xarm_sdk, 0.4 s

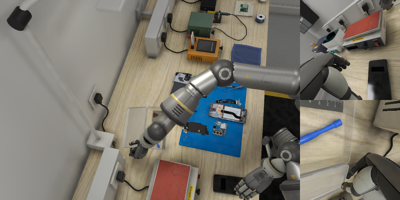R 881 -466 24, 45 -73 -52, 33 68 -66, 3, tips 13 28 104, 14 50 105, 5 37 62, -9 34 56, -18 33 50. L 607 -96 122, 0 0 -100, -100 0 0, 81, tips 13 10 103, 18 -89 104, 3 -89 105, -11 -90 102, -24 -88 86. Camera 936 -30 1071, -19 -48 -85, -86 50 -9
right.set_servo_cartesian([880.8, -466.2, 24.5, -128.3, 32.9, -171.4])
right.set_gripper_position(31)
right.move_thumb(12.8, 27.8, 104.3)
right.move_index(13.6, 49.9, 105.3)
right.move_middle(5.4, 36.7, 62.3)
right.move_ring(-8.6, 33.6, 55.6)
right.move_little(-18.3, 32.9, 50.2)
left.set_servo_cartesian([606.8, -95.5, 122.1, -179.9, -0.1, -89.9])
left.set_gripper_position(850)
left.move_thumb(12.6, 10.3, 103.3)
left.move_index(17.7, -89.0, 104.3)
left.move_middle(3.4, -89.5, 105.3)
left.move_ring(-10.6, -90.1, 102.1)
left.move_little(-23.6, -87.9, 85.7)

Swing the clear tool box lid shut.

right.set_servo_cartesian([877.9, -468.7, 13.9, -128.3, 32.8, -171.4])
right.set_gripper_position(35)
right.move_thumb(12.8, 27.4, 104.7)
right.move_index(13.5, 50.7, 105.2)
right.move_middle(5.4, 36.8, 62.7)
right.move_ring(-8.6, 33.6, 55.9)
right.move_little(-18.2, 32.9, 50.6)
left.set_servo_cartesian([607.0, -95.5, 121.9, -179.9, -0.1, -89.9])
